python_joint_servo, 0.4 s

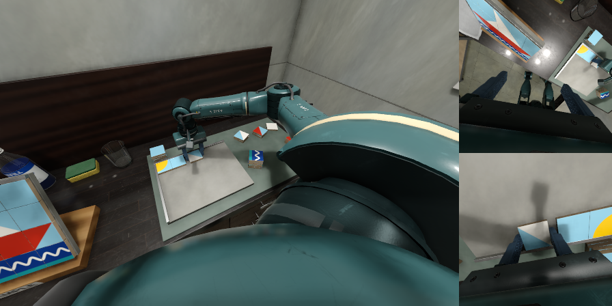R joints 75 47 -87 89 -101 82 -120, 501 -261 35, 1 -1 -100, 30 95 0, 54. L joints 122 27 -94 82 -63 105 -122, 462 122 375, 0 0 -100, 1 -100 0, 110. Torso joints 441. Base. Head -45 46. Camera 87 -57 500, 49 -49 -72, -70 -71 0
right.servo_j([1.313, 0.828, -1.524, 1.556, -1.754, 1.425, -2.097])
right.gripper.move(0.054)
left.servo_j([2.131, 0.475, -1.633, 1.423, -1.096, 1.836, -2.138])
left.gripper.move(0.110)
torso.move(0.441)
base.move(0.000, 0.000, 0.000)
head.move(-0.779, 0.803)

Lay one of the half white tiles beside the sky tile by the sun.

right.servo_j([1.309, 0.823, -1.523, 1.540, -1.750, 1.420, -2.103])
right.gripper.move(0.069)
left.servo_j([2.132, 0.475, -1.632, 1.425, -1.096, 1.836, -2.137])
